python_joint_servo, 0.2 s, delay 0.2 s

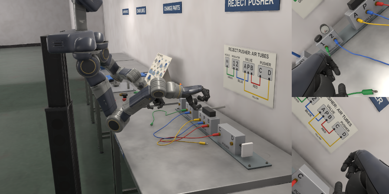R joints -7 26 37 104 33 -68 -53, 590 -281 228, 61 1 -79, 75 31 58, 14, tips 17 26 106, 17 67 107, 6 44 75, -10 40 66, -22 39 59. L joints 63 55 -112 125 14 -83 76, 395 152 85, 1 -2 -100, -99 -11 -1, 11, tips 17 -29 106, 17 -65 108, 6 -43 74, -10 -41 66, -21 -39 60. Torso joints 651. Base. Camera 293 -1635 631, 3 97 -25, 100 -4 -4
right.servo_j([-0.122, 0.451, 0.637, 1.820, 0.571, -1.192, -0.930])
right.gripper.move(0.014)
right.move_thumb(0.017, 0.026, 0.106)
right.move_index(0.017, 0.067, 0.107)
right.move_middle(0.006, 0.044, 0.075)
right.move_ring(-0.010, 0.040, 0.066)
right.move_little(-0.022, 0.039, 0.059)
left.servo_j([1.095, 0.959, -1.958, 2.185, 0.237, -1.450, 1.319])
left.gripper.move(0.011)
left.move_thumb(0.017, -0.029, 0.106)
left.move_index(0.017, -0.065, 0.108)
left.move_middle(0.006, -0.043, 0.074)
left.move_ring(-0.010, -0.041, 0.066)
left.move_little(-0.021, -0.039, 0.060)
torso.move(0.651)
base.move(0.000, 0.000, 0.000)

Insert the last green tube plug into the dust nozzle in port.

right.servo_j([-0.122, 0.451, 0.637, 1.819, 0.571, -1.191, -0.931])
right.move_index(0.017, 0.068, 0.107)
right.move_little(-0.021, 0.039, 0.060)
left.servo_j([1.185, 1.032, -2.209, 2.137, 0.170, -1.092, 1.176])
left.move_thumb(0.017, -0.028, 0.106)
left.move_middle(0.006, -0.044, 0.074)
